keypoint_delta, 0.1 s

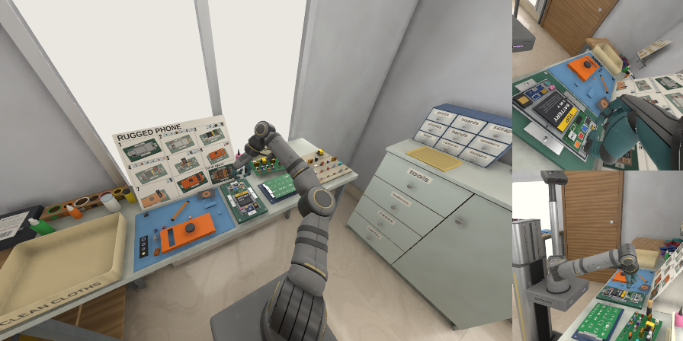R -60 475 534, 0 100 0, -93 0 -37, 5, tips 15 27 91, 15 53 92, 6 36 62. Base. Camera 1401, 0 63 78, 100 0 0

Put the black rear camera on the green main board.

R500479500504501502496501498t500500500i500500500m500500500 B500500500
